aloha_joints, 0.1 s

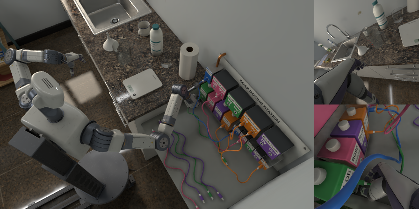R joints 38 38 -16 80 12 -94 147, 653 -506 47, 73 -6 -68, -51 -71 -48, 11, tips 16 28 124, 15 66 125, 7 43 73, -10 40 65, -21 39 60. L joints 93 60 -60 140 80 -103 75, 402 198 272, 0 0 -100, -100 0 0, 96, tips 15 12 123, 21 -106 124, 4 -106 125, -13 -107 122, -28 -104 102. Torso joints 631. Base. Camera -153 -688 1375, 42 26 -87, 47 -88 -4
[1.627, 1.043, -1.041, 2.441, 1.389, -1.791, 1.302, 1.00, 0.015, 0.012, 0.123, 0.021, -0.106, 0.124, 0.004, -0.106, 0.125, -0.013, -0.107, 0.122, -0.028, -0.104, 0.102, 0.659, 0.666, -0.286, 1.394, 0.213, -1.641, 2.574, 0.12, 0.016, 0.028, 0.124, 0.015, 0.066, 0.125, 0.007, 0.043, 0.073, -0.010, 0.040, 0.065, -0.021, 0.039, 0.060, 0.631, 0.000, 0.000, 0.000]

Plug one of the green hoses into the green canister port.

[1.626, 1.043, -1.042, 2.440, 1.389, -1.790, 1.301, 1.00, 0.015, 0.012, 0.123, 0.021, -0.106, 0.124, 0.004, -0.106, 0.125, -0.013, -0.107, 0.122, -0.028, -0.104, 0.102, 0.655, 0.682, -0.275, 1.405, 0.270, -1.650, 2.499, 0.12, 0.016, 0.028, 0.124, 0.016, 0.065, 0.125, 0.006, 0.044, 0.074, -0.010, 0.040, 0.066, -0.021, 0.039, 0.061, 0.631, 0.000, 0.000, 0.000]
